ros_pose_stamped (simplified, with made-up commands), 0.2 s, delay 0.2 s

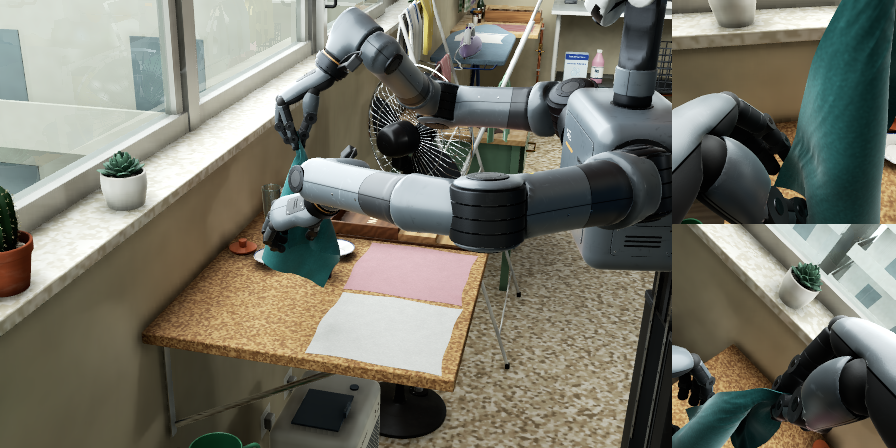R 614 -79 356, -1 7 -100, 100 6 0, 0, tips 15 44 124, 24 52 125, 6 54 125, -13 48 121. L 614 -13 200, -3 -57 -82, -100 4 1, 32, tips 17 -23 123, 26 -71 125, 6 -71 124, -15 -71 121. Base. Camera 448 1346 794, 6 -92 -39, -100 -7 0
right_pose: {position: {x: 0.6143, y: -0.0795, z: 0.3555}, orientation: {x: -0.684, y: -0.729, z: -0.022, w: 0.026}}
right_gripper: {position: 0.0000}
right_thumb: {thumb_x: 0.0147, thumb_y: 0.0442, thumb_z: 0.1237}
right_index: {index_x: 0.0239, index_y: 0.0517, index_z: 0.1253}
right_middle: {middle_x: 0.0056, middle_y: 0.0536, middle_z: 0.1249}
right_ring: {ring_x: -0.0126, ring_y: 0.0477, ring_z: 0.1211}
left_pose: {position: {x: 0.6138, y: -0.0130, z: 0.1995}, orientation: {x: 0.661, y: -0.689, z: 0.202, w: 0.218}}
left_gripper: {position: 0.0316}
left_thumb: {thumb_x: 0.0168, thumb_y: -0.0227, thumb_z: 0.1233}
left_index: {index_x: 0.0257, index_y: -0.0708, index_z: 0.1247}
left_middle: {middle_x: 0.0056, middle_y: -0.0709, middle_z: 0.1241}
left_ring: {ring_x: -0.0147, ring_y: -0.0711, ring_z: 0.1213}
base: {forward: 0.0000, left: 0.0000, turn_left: 0.000}

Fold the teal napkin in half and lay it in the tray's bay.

right_pose: {position: {x: 0.6144, y: -0.0800, z: 0.3554}, orientation: {x: -0.684, y: -0.729, z: -0.021, w: 0.026}}
right_thumb: {thumb_x: 0.0218, thumb_y: 0.0782, thumb_z: 0.1058}
right_index: {index_x: 0.0219, index_y: 0.0302, index_z: 0.1153}
right_middle: {middle_x: 0.0056, middle_y: 0.0413, middle_z: 0.1190}
right_ring: {ring_x: -0.0131, ring_y: 0.0478, ring_z: 0.1210}
left_pose: {position: {x: 0.6171, y: -0.0154, z: 0.2010}, orientation: {x: 0.605, y: -0.697, z: 0.252, w: 0.291}}
left_gripper: {position: 0.0314}
left_thumb: {thumb_x: 0.0168, thumb_y: -0.0229, thumb_z: 0.1233}
left_index: {index_x: 0.0254, index_y: -0.0713, index_z: 0.1248}
left_middle: {middle_x: 0.0056, middle_y: -0.0709, middle_z: 0.1246}
left_ring: {ring_x: -0.0148, ring_y: -0.0704, ring_z: 0.1214}
